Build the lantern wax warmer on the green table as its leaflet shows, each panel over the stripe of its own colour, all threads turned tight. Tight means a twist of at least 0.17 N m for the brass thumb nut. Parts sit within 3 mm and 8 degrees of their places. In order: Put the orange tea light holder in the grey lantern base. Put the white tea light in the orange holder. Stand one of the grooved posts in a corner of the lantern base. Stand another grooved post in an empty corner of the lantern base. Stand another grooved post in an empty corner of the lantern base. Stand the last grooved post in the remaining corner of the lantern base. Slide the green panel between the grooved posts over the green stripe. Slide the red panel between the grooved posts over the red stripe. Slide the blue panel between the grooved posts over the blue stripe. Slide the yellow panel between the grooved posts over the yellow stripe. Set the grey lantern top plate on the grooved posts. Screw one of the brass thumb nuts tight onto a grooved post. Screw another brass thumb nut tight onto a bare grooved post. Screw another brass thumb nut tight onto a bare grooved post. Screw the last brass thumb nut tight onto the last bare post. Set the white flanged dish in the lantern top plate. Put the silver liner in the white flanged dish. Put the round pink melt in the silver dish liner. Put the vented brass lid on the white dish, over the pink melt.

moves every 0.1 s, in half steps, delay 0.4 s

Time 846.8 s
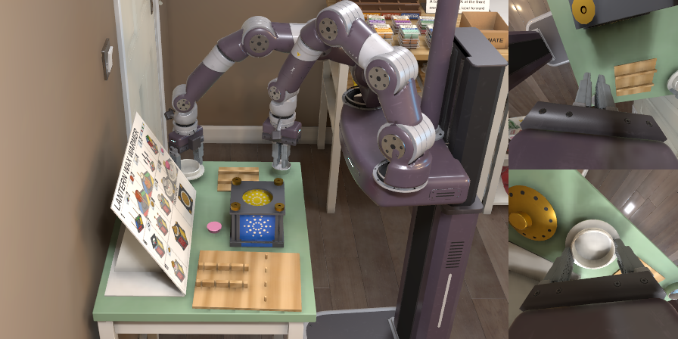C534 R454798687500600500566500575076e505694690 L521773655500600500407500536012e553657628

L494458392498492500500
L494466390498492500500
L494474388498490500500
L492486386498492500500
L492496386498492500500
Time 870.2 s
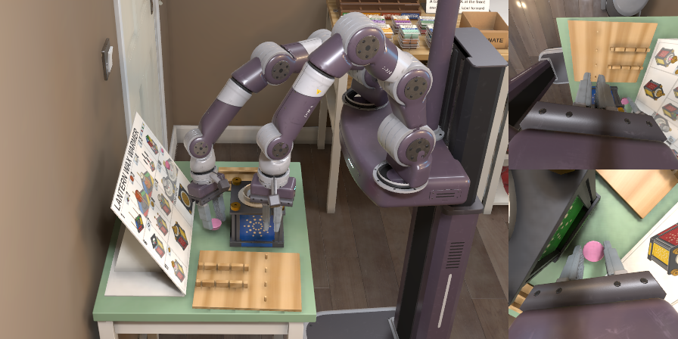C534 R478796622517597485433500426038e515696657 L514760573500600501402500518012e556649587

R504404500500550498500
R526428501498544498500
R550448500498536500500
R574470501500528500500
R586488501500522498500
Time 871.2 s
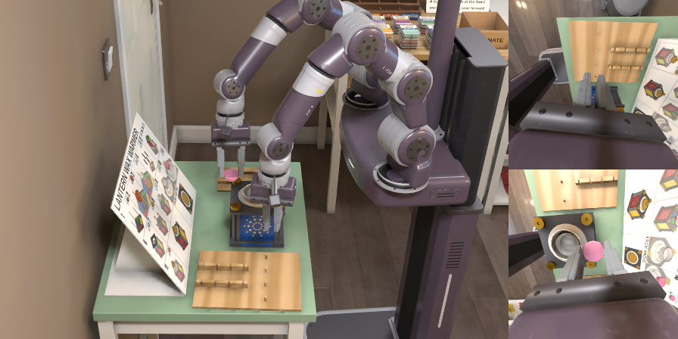C534 R494758621502597477400500491038e538658665 L514760573500600501402500518012e556649587

R524526503
R512534502
R506534502
R502520502
R502504500
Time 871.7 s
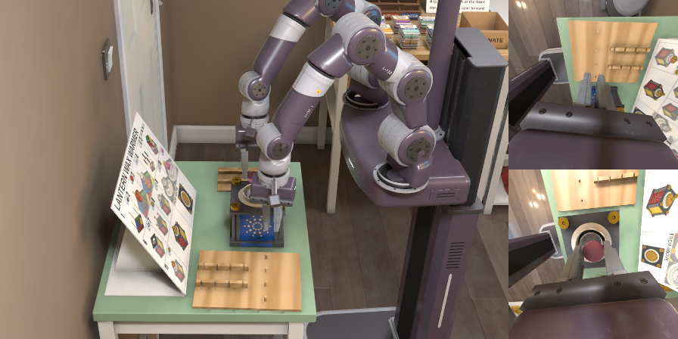C534 R505760621502597478400500492038e542656664 L514760573500600501402500518012e555649587

R502498502
hold
hold
R502504502
R502508502
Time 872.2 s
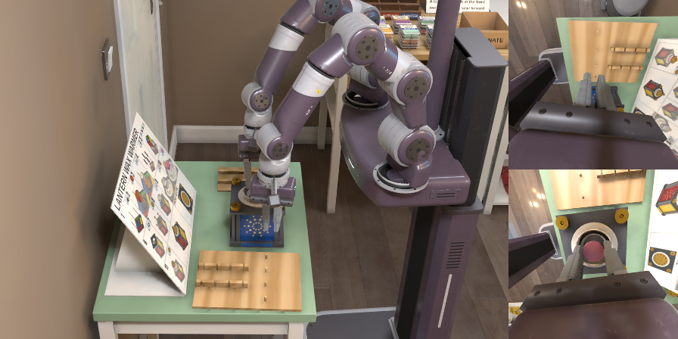C534 R506766621502597478400500492038e541658663 L514760573500600501402500518012e556649587

R502510502
R502510502
R502510502
R502508502
R500506502
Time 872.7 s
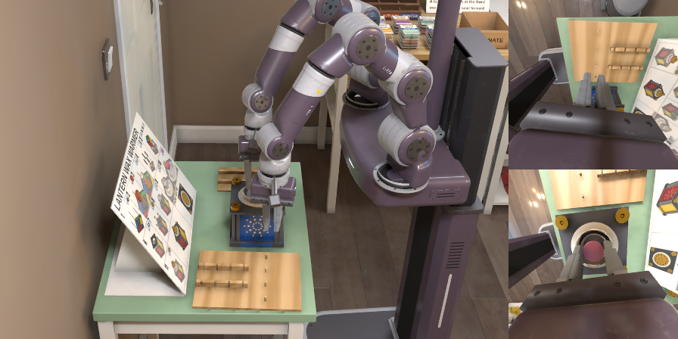C534 R506767621502597478400500491038e540659662 L514760573500600501402500518012e556649587

R500504502
R502504502
R502506502
R502506502
hold
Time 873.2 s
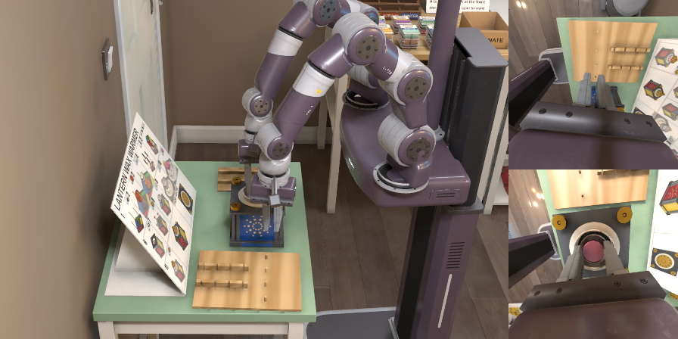C534 R506770621502597478400500491038e539660662 L514760573500600501402500518012e556649587

R502502502
R502502502
R502502502
R502498502
hold
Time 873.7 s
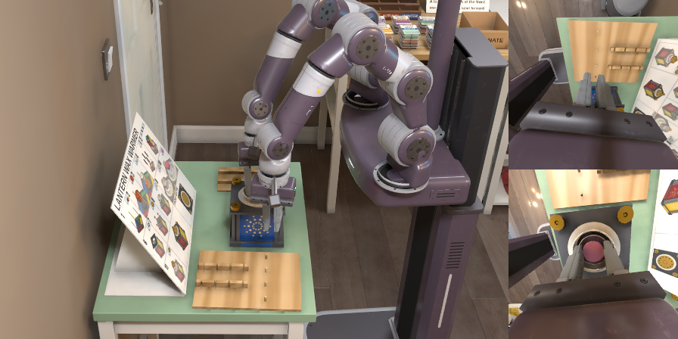C534 R506771621502597478400500492038e538661661 L514760573500600501402500518012e556649587

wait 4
R502498502500500500510
R502498502500500500504
R502498502500500500497
hold
hold
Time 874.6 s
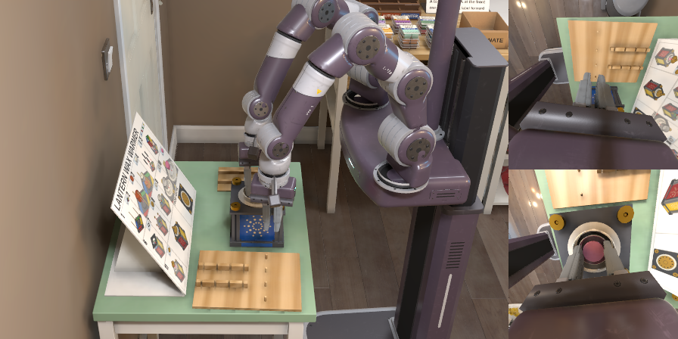C534 R506772621502597478400500492045e538661661 L514760573500600501402500518012e556649587

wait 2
R502488502
R502480502502500500490
R502484502510500502490
R502494504516500503469
R502500504520500503500
R502500504522500501500
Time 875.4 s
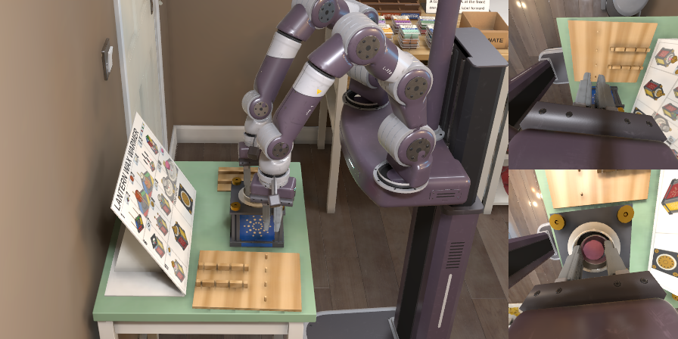C534 R506770621502598478400500492039e539660662 L514760573500600501402500518012e556649587

R502498504520500501500
R502498504516500503500
hold
hold
hold
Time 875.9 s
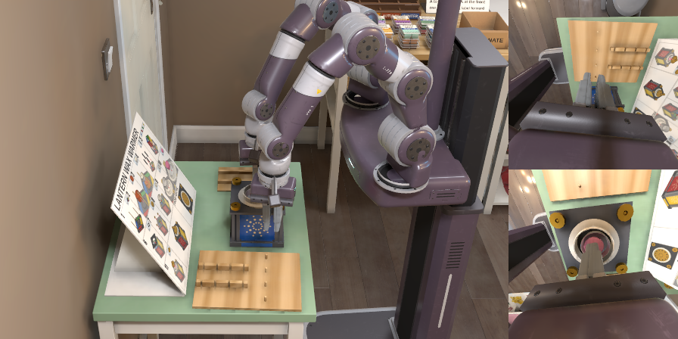C534 R506769622501600494400500492000e540661657 L514760573500600501402500518012e556649587

R500500504500500500500
R500504502
R502508502
R504508502
R502508502
R502506502
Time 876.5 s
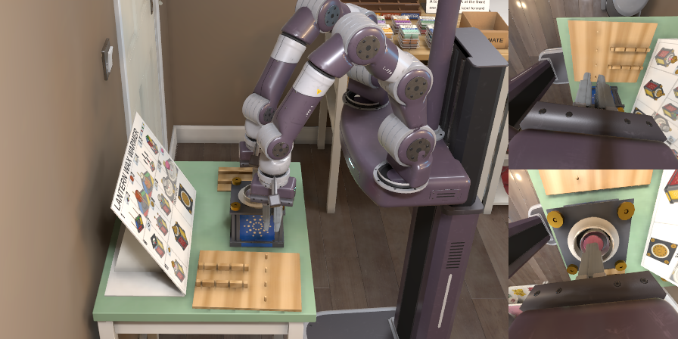C534 R506769622500600499400500492000e540662656 L514760573500600501402500518012e556649587

R502506502
R502508502
R502508502
R502506502
R502498502
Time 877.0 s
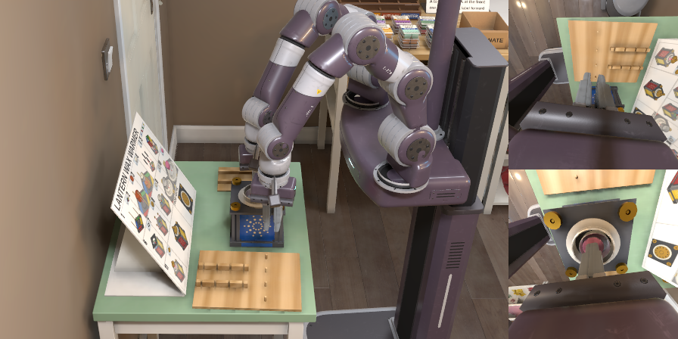C534 R506772622500600499400500492000e539663655 L514760573500600501402500518012e556649587

hold
hold
hold
hold
hold
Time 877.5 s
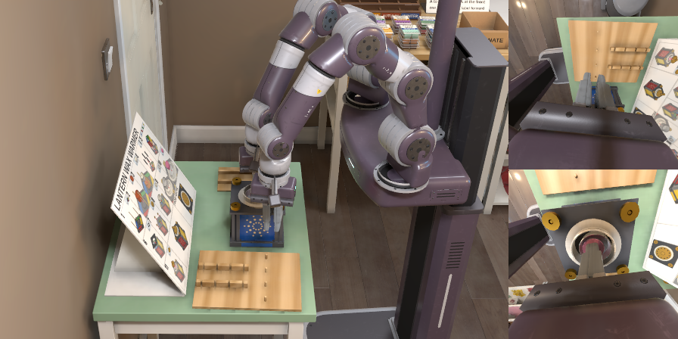C534 R506773622500600499400500492000e539664654 L514760573500600501402500518012e555649587

hold
R500500502
hold
R500502502
R498502502
R498500502
R498500502
R498500502
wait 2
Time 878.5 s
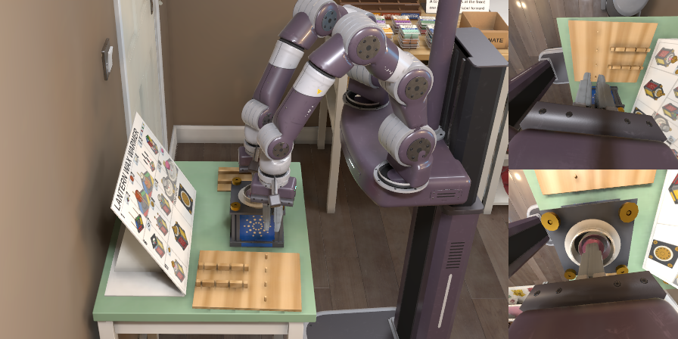C534 R506773622500600499400500492000e539664654 L514760573500600501402500518012e555649587

R500490502
R502482502500500500535
hold
R502494502
hold
hold
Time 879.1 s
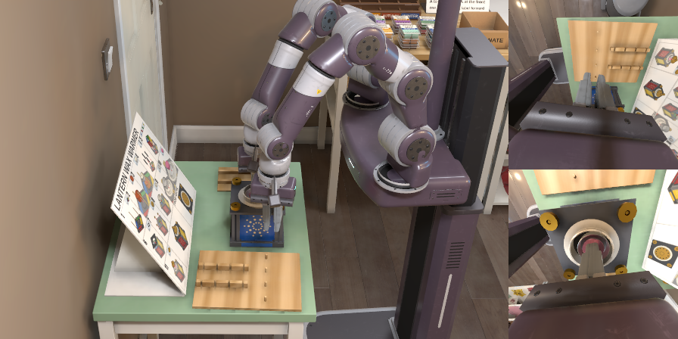C534 R505772622500600499400500492000e539663655 L514760573500600501402500518012e556649587

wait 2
R504502500
R504504500
R504504500
R502502502
R502502502
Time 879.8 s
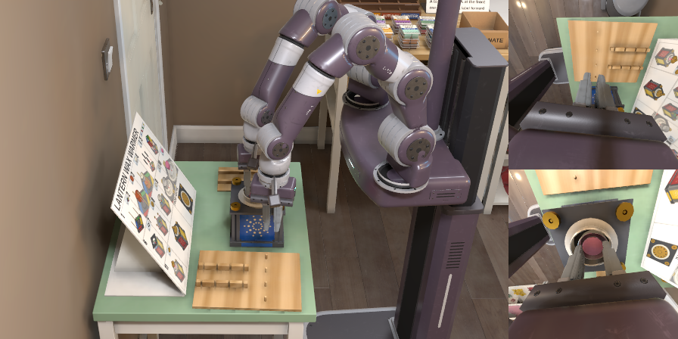C534 R505771622500600500400500492035e539663655 L514760573500600501402500518012e556649587

R502504502
R502504502
R502498502
hold
hold
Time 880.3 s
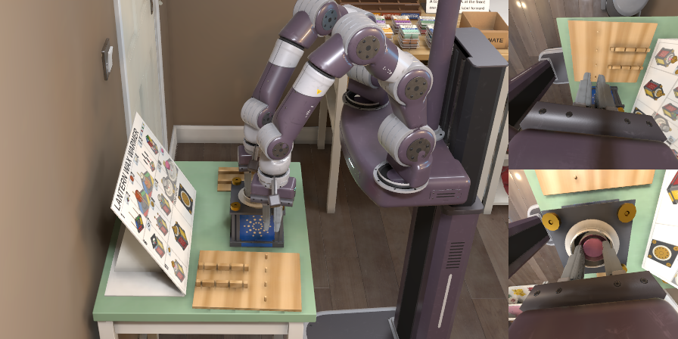C534 R506772622500600500400500492035e539664654 L514760573500600501402500518012e556649587

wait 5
R504500502
R504502502
R506502502502500500500
hold
R506502502500500500500
hold
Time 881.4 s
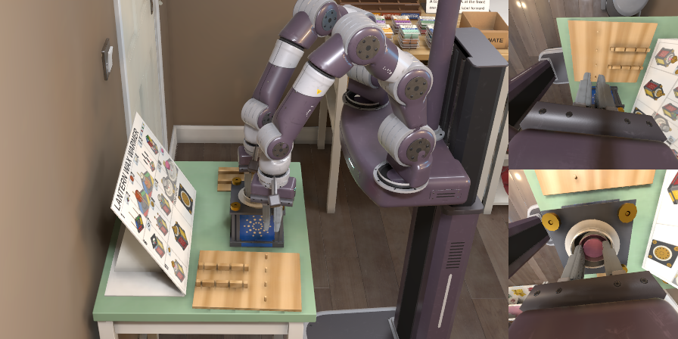C534 R506772622500600499400500492035e539664655 L514760573500600501402500518012e556649587

hold
R504488502
R504476502
R502478502
hold
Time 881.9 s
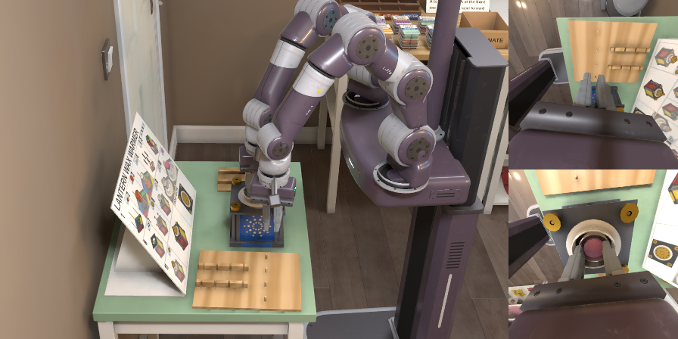C534 R506772622500600500400500492035e540663654 L514760573500600501402500518012e556649587

hold
hold
R498482504500498500500
R496468510500494502503
R485472527500490502500
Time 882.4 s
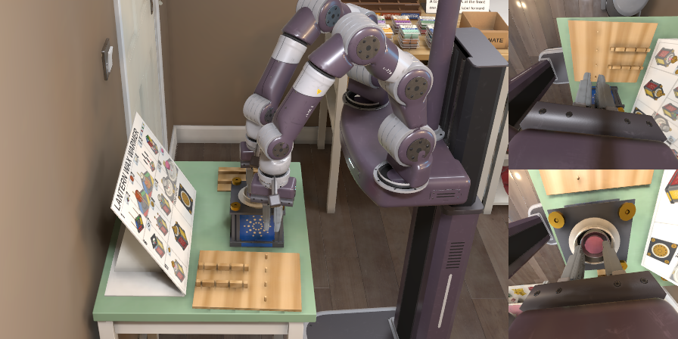C534 R506769622500600500400500492035e541662655 L514760573500600501402500518012e556649587

R474484545500484504500
R457494566502476506500
R445498582504468506500
R435498588504462508500
R429498589504456510500
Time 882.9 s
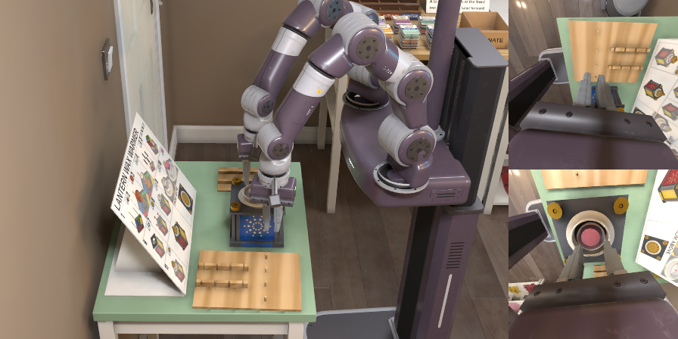C534 R504764626499600500401499486038e542659658 L514760573500600501402500518012e556649587

R423498587506454510500
R417498583508452510500
R411498579508450512500
R409500575510450512500
R407506572512450512500
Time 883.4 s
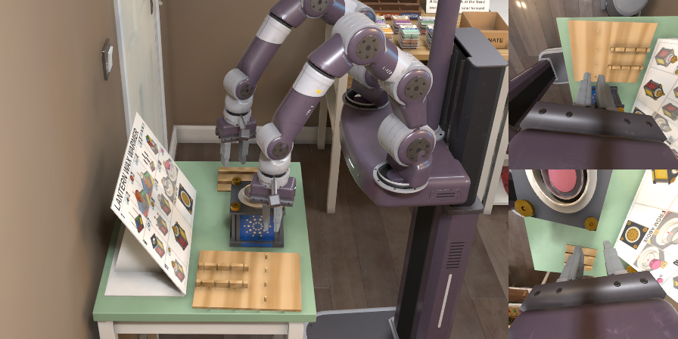C534 R485764649491600501413492450038e534658671 L514760573500600501402500518012e556649587

R405512568512450512500
R406524562512450512500
R406536554512454512500
R406550546512458510500
R410560539512462510500
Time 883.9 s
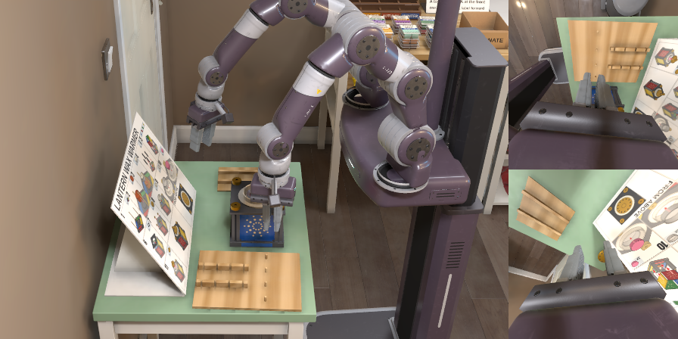C534 R461765669481598502446491416038e523664681 L514760573500600501402500518012e556649587

R419562529512466510500
R433558521510474508500
R455546514506484506500
R476534507502490506500
R490518502
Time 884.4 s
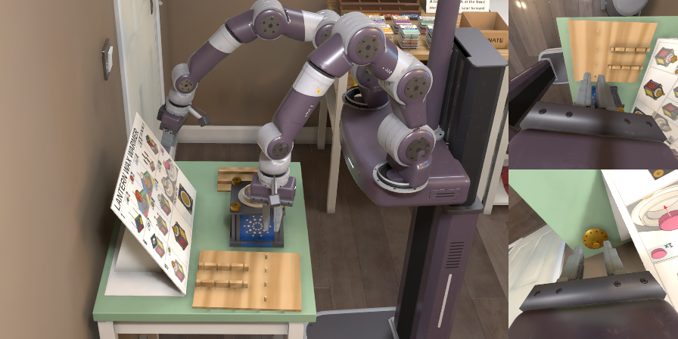C534 R437779681473596503481498402038e509684686 L514760573500600500402500518012e556649587

R498506500
hold
hold
hold
hold
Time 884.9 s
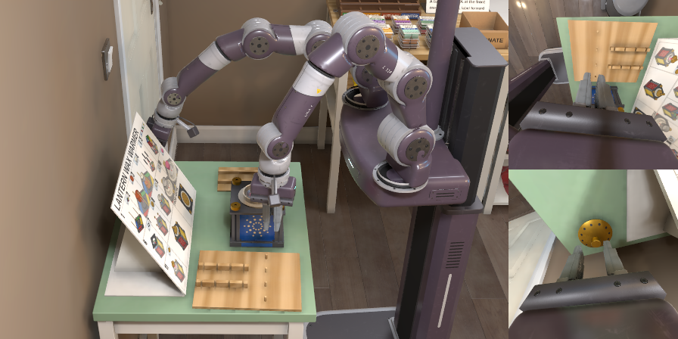C534 R430787683470595503490500401038e505694687 L514760573500600500402500518012e556649588

R502498498
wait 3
R492516498
R484534495
R484542495
R486538499
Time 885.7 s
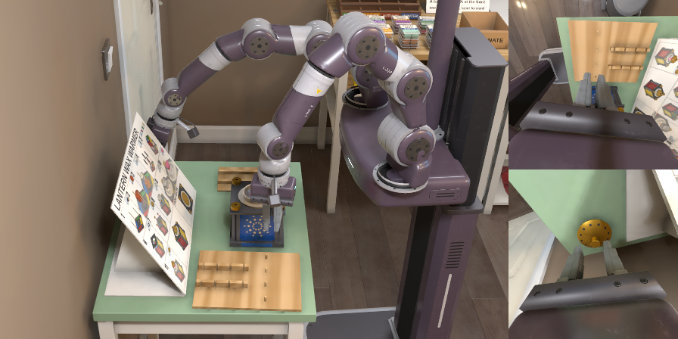C534 R430787682469595503490500401038e505694687 L514760573500600501402500518012e556649587

R494522502
hold
hold
R502498500500500500476
hold
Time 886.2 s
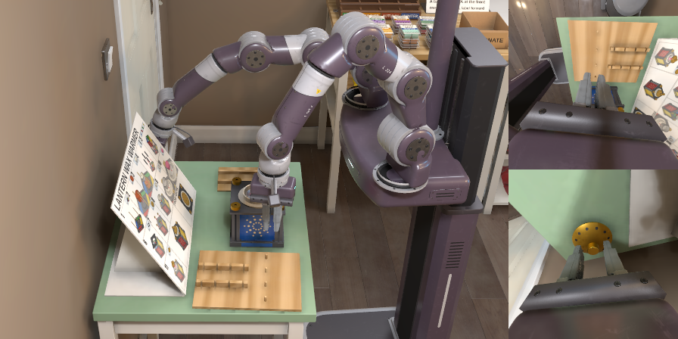C534 R426796682470595503490500401038e503705686 L514760573500600501402500518012e556649587

hold
hold
hold
hold
R504480500500500500490
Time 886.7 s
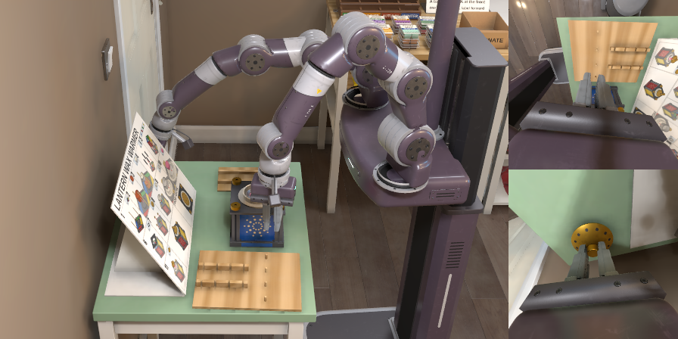C534 R426796682470595503490500401021e503705686 L514760573500600501402500518012e556649587

R508462500
R526450499
R548450498
R574446497
R592444496
R604440494
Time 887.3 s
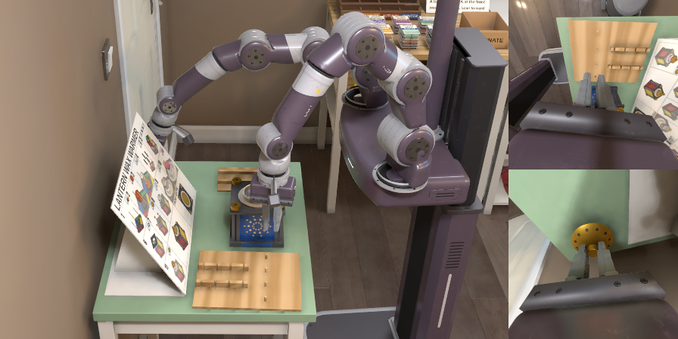C534 R428790682469595503490500401021e504698686 L514760573500600501402500518012e556649587

R608442490
R607444480
R607448470
R604454458
R602458446
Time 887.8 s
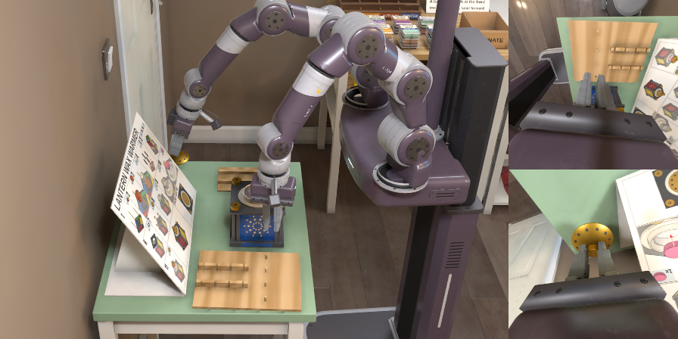C534 R451776680468595503490500401021e518672685 L514760573500600501402500518012e556649587

R598462438
R597464432
R593468426
R587472421
R575478411
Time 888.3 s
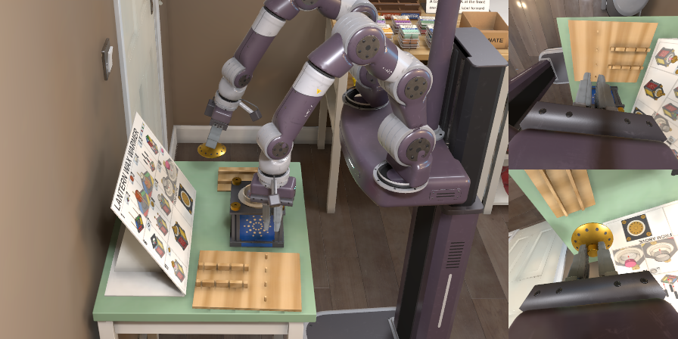C534 R476764669469595504490500401021e534658681 L514760573500600501402500518012e556649587

R564484400
R550492394
R538496395
R528502409
R521508427
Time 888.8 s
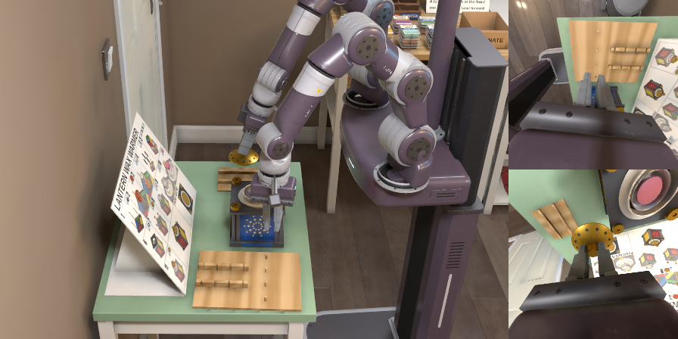C534 R499757645469595504489501401021e553651671 L514760573500600500402500518012e555649587

R516518455
R511524476500500500500
R504518490
R502506498
hold
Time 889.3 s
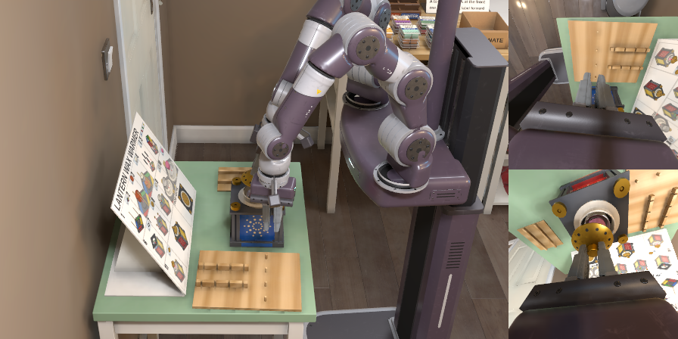C534 R505758623470595504489500401021e554655660 L514760572500600501402500518012e555649587

hold
hold
hold
hold
R502498504
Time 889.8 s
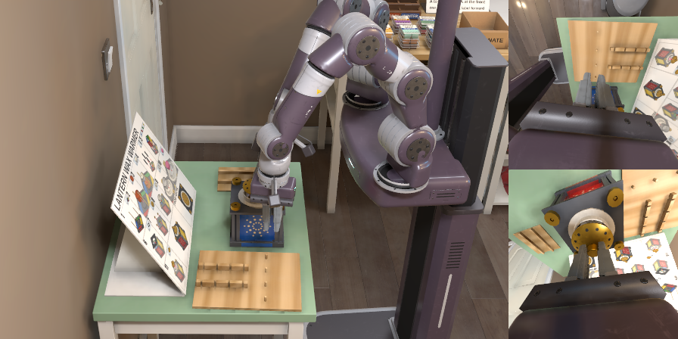C534 R506761622470595504489501401021e553657658 L514760573500600501402500518012e556649587

R502498504
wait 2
R502500502
R500504502
R500508502
R500510502
R502508502
R502508504
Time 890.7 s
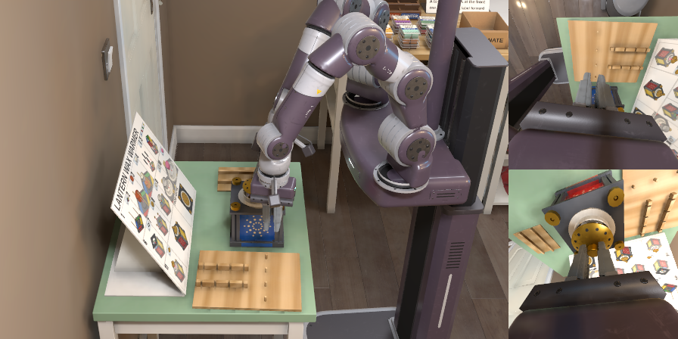C534 R506761622470595504489501401021e553657658 L514760573500600501402500518012e555649587

R502508504
R502508502
R502506502
R502504502
R502504502
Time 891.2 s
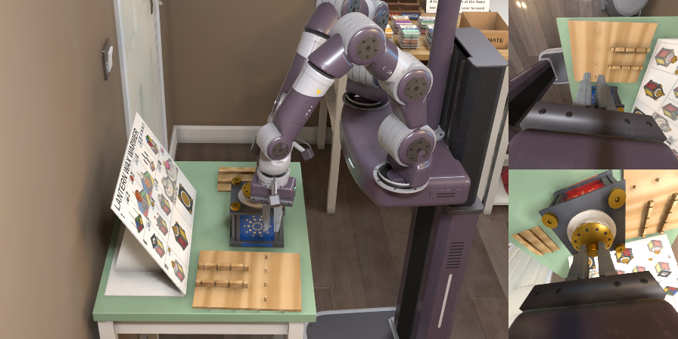C534 R505764622470595504489501401021e552659657 L514760573500600501402500518012e556649587

R502498502
hold
hold
hold
hold
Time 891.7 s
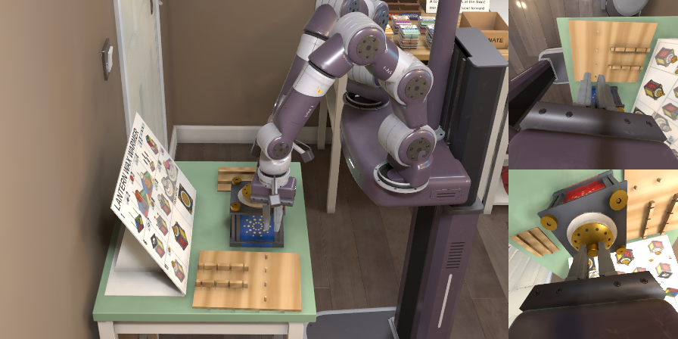C534 R505765622470595503489500401021e551659656 L514760573500600501402500518012e555649587

hold
R502498502500500500514
hold
hold
hold
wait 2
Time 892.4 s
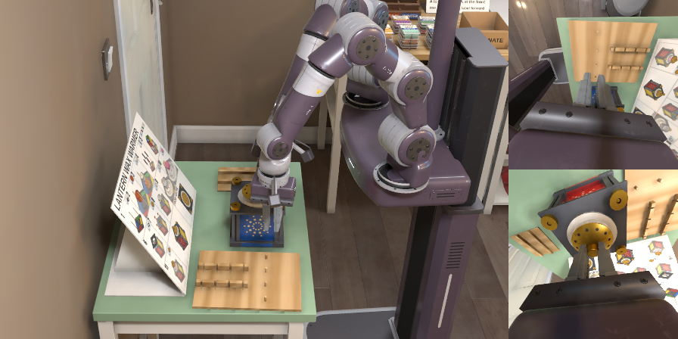C534 R505765622470595504489501401035e551659656 L514760573500600501402500518012e555649587

R502482502
R502464504
R503458514500498498500
R507464528498498494500
R508480550498498492500
R509496572500498488500
R512502595501498482500
